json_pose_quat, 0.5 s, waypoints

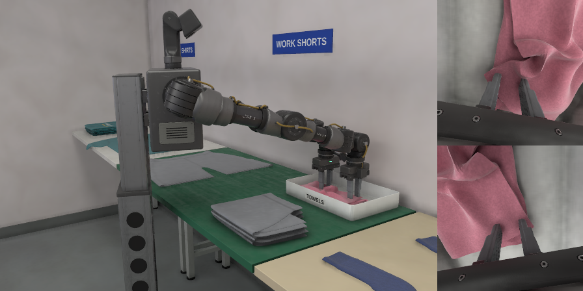R 713 -111 33, 0 0 -100, 93 37 0, 28. L 654 24 33, -1 0 -100, -93 -37 1, 30. Base. Camera 1 -1516 566, 13 97 -21, 99 -14 -3
{"right": {"position": [0.713, -0.111, 0.033], "rotation": [0.000, 0.559, 0.829, 0.001], "gripper": 0.028}, "left": {"position": [0.654, 0.024, 0.033], "rotation": [0.001, 0.828, -0.560, -0.003], "gripper": 0.030}, "base": [0.000, 0.000, 0.000]}

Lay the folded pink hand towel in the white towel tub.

{"right": {"position": [0.712, -0.111, 0.026], "gripper": 0.033}, "left": {"position": [0.654, 0.024, 0.024]}}
